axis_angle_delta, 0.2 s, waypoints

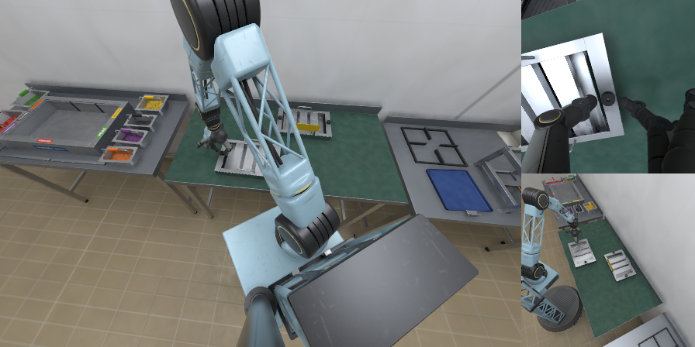R 640 103 76, 0 0 -100, 76 65 0, 37, tips 0 -31 176, 30 124 157, 0 30 178, -30 123 158. Base. Camera 0 173 837, 46 -23 -86, -44 -90 0

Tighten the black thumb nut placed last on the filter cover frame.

position: 0.0 0.0 0.0; rotation: 0.00 0.00 1.00 28.5; gripper: 3.7; thumb: 0.0 0.0 0.0; index: 0.0 -0.1 0.1; middle: 0.0 0.0 0.0; ring: 0.0 0.1 -0.1
base: 0.0 0.0 0.0
